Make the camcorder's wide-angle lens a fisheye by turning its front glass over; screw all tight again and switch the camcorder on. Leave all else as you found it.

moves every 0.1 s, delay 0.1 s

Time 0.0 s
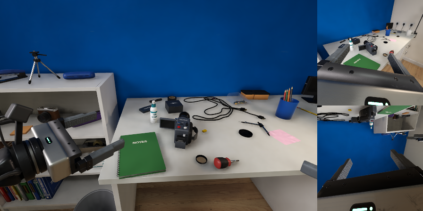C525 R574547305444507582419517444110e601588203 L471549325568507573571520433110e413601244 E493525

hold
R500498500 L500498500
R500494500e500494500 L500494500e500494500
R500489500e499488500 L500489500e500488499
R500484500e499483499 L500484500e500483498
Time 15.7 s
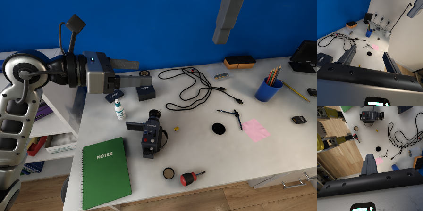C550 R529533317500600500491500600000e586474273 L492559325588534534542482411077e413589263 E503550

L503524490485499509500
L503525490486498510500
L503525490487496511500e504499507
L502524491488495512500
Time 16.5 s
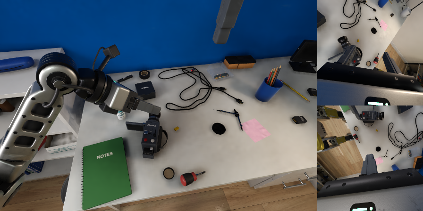C550 R529533317500600500491500600000e586474273 L495580316568570523561464429077e414587268 E503550

L501522493495488512500
L501521494497487511500
L500520494498487511500e508502504
L500519494499486511500e505498507
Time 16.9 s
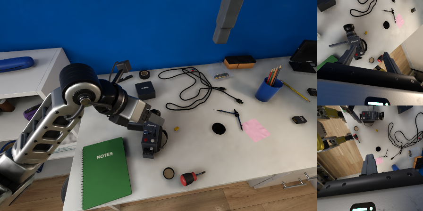C550 R529533317500600500491500600000e586474273 L495590313549583527578472445077e418588270 E503550

L500519494500485510500e504496509
L500518494502485509500e505497509
L500517495503486509500e507497509
L500516495503486509500e509497509
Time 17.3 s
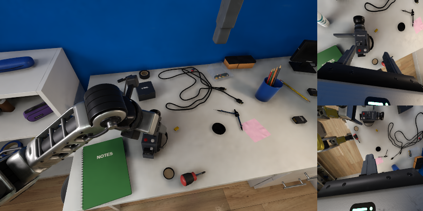C550 R529533317500600500491500600000e586474273 L495598310529589537592485464077e420587273 E503550

L500516494504485508500e511497510
L500515495504486507500e509491517
L500509497502491504500e504491515
L500503499
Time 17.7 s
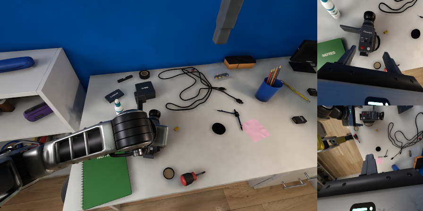C550 R529533317500600500491500600000e586474273 L495606308508588546599499485077e424585279 E503550

hold
L500500500
L500502501
L499511504e494496502
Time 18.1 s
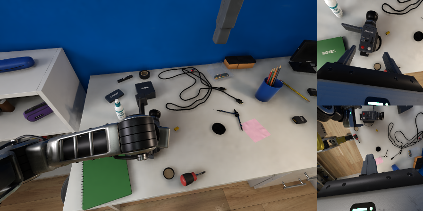C550 R529533317500600500491500600000e586474273 L495606308506588546599500488077e425584280 E503550

L498520508e489492505
L498524510e489490506
L499524511e491490506
L499524511e494491507
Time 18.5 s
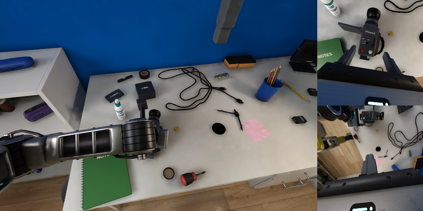C550 R529533317500600500491500600000e586474273 L495615312506588546599500488077e421581282 E503550

L500523511e497492507
L501522511e500496504
L501520511
L501516509
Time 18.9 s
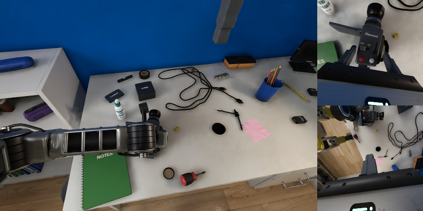C550 R529533317500600500491500600000e586474273 L495625317506588546599500488077e420578284 E503550

L501512506
L501506503
hold
hold
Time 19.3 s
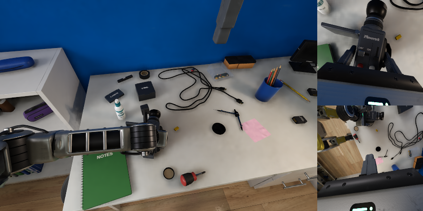C550 R529533317500600500491500600000e586474273 L495630319506588546599500487077e420579284 E503550

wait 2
L500500500500500500460
L500500500500500500460
L499500500500500501460
L499500500500500500490
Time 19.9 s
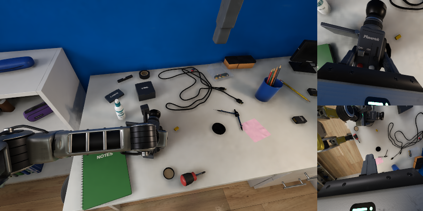C550 R529533317500600500491500600000e586474273 L495630319506588546599500487067e420579284 E503550

L500500500500500500490
L500500500500500501490
hold
L500500500500500500500
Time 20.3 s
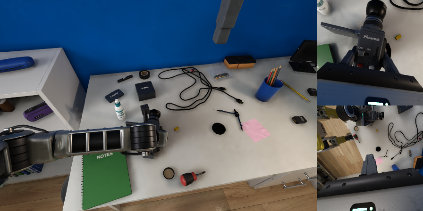C550 R529533317500600500491500600000e586474273 L495630319506588546599500487068e420579284 E503550

hold
hold
hold
R497501501 L500477500
R495502502 L501455500500502500500
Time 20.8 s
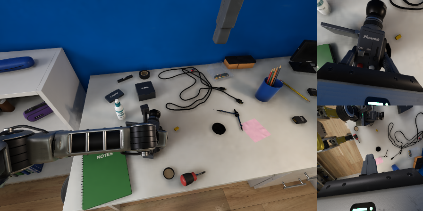C550 R529533317500600500491500600000e586474273 L495630319506588546599500487068e420579284 E503550

R494503503 L503452501498508498500
R494503503 L503463501496513496500
R494502503 L503476501495516495500
R494502502 L504486501495517495500
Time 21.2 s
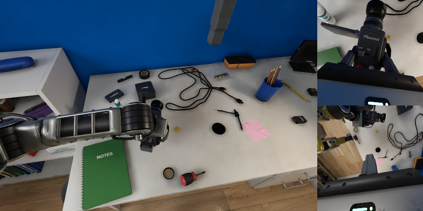C550 R526534318500600500491500600000e584474275 L496612319514590541597496476068e417573288 E503550

R494503502 L505491501495517495500
R494503502 L504492500495517494500
R494503502 L504492500497516493500
R494502502 L504492501498516491500
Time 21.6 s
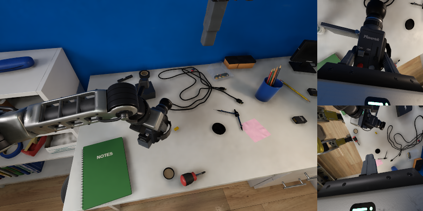C550 R524535319500600500491500600000e582475276 L498608319530591527587485452068e411568288 E503550

R494502503 L504493500498516490500
R494503503 L504493501499515489500
R494503502 L504493500500514489500
R494503502 L504493501501514488500
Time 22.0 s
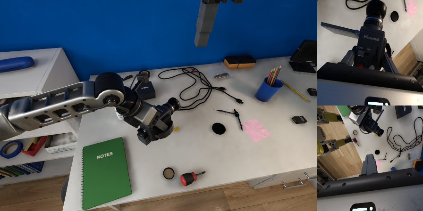C550 R521537320500600500491500600000e579475278 L500605319549586514569472434068e406565286 E503550

R494503503 L504493501501513487500
R494503503 L504492501502512486500
R494502503 L503492501503511485500
R495502502499499500500 L504491501504510484500
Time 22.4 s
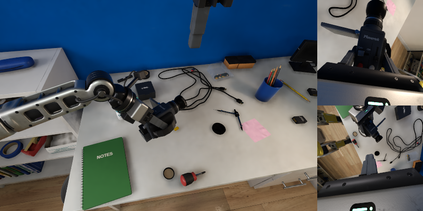C550 R518538321500600500491500600000e577476279 L502602319567574503548461421068e402565283 E503550

R495503502 L504491501505509484500
R494503503 L503491501506508484500
R494502503 L503490501506506483500
R494502502 L503490502506505483500
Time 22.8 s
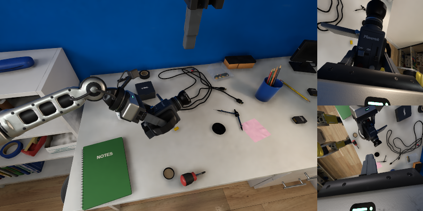C550 R516539323500600499490501600000e574476281 L503599320583556497526458413068e400569278 E503550

R494503502 L504490502507504483500
R494503503 L504490502508503483500
R494503503 L503490502508501483500
R494503502 L502490503508500483500
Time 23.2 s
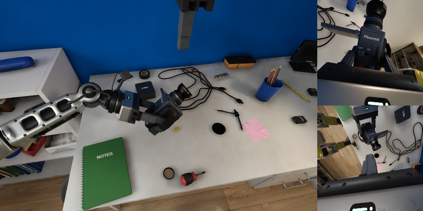C550 R513540324500600499490501600000e572477283 L505595321594533496509462408068e402575272 E503550

R494502502 L502490503509498483500
R494502502 L503489503509497483500
R494503502 L502489503509496484500
R494503503 L502489503509494485500
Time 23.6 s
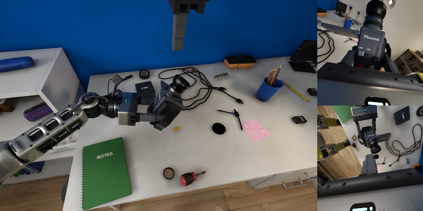C550 R511541325500600499490501600000e569478284 L506591322599511501504472404068e406584265 E503550

R495502503 L502490504509492485500
R495502502 L501490505509491486500
R494503502 L501490504509489487500
R494503502 L501489504509488488500
